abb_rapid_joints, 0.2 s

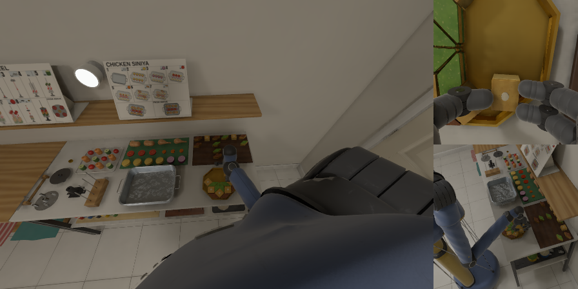R joints -12 9 -2 118 29 -108 4, 492 -325 35, 0 0 -100, 88 -48 0, 27, tips 0 -26 159, 15 23 160, -15 23 160. Torso joints 930. Base. Head -29 52. Camera 119 -42 949, 54 -30 -78, -48 -88 0
MoveAbsJ [-11.9,9.2,-1.5,118.0,29.0,-107.9,4.1], vmax, fine, tool0;
g_MoveTo 26.9;
Set_thumb [0.0,-26.0,158.8];
Set_index [15.2,23.4,159.9];
Set_middle [-15.2,23.4,159.9];
Set_torso [930.3];
Set_base [0.0,0.0,0.0];
Set_head [-28.7,51.5];

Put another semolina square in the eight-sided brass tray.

MoveAbsJ [-11.9,9.2,-1.5,118.0,29.0,-108.0,4.1], vmax, fine, tool0;
g_MoveTo 12.5;
Set_thumb [0.0,-25.0,157.8];
Set_index [15.2,21.9,159.4];
Set_middle [-15.2,21.9,159.4];
Set_head [-28.6,51.6];
